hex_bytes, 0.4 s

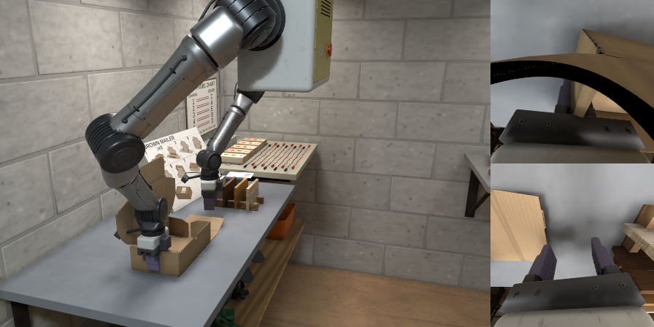R -137 583 1520, 1 100 1, 7 -1 100, 60. L -265 611 1103, 0 100 0, 30 0 95, 9. Base. Camera 639, 0 27 96, 100 1 0

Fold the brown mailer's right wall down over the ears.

7F682A9907E380AA5F5BD800800800800800800E9D800800800
